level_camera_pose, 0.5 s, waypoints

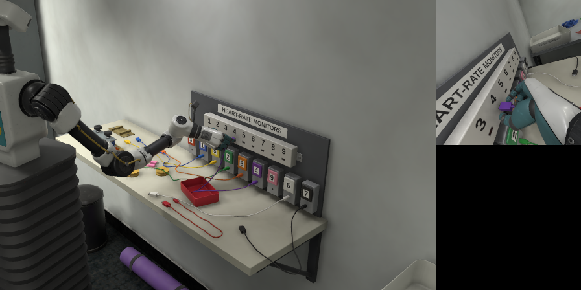R 56 768 1791, 68 44 59, 65 1 -76, 15, tips 15 25 125, 15 68 125, 7 44 74, -10 40 68, -21 39 60. Base. Camera 1829, 0 41 91, 100 -1 0
R514692698568544559565501424015t500500500i500500500m500500500r500500500l500500500 B500500500

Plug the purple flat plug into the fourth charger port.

R514692698567544560567500426016i500501500r500500498l500501499 B500501500
